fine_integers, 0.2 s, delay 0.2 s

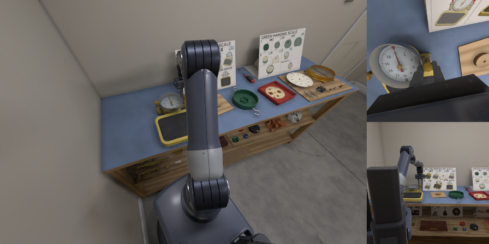R 561 -221 106, -1 0 -100, -7 -100 0, 25. Base. Camera 6 114 675, 53 -31 -79, -51 -86 0
56079,-22108,10605,31380,-1125,-224,2483,0,0,0

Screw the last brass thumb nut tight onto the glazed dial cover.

56085,-22125,10533,31335,-2125,-166,3983,2,23,-1
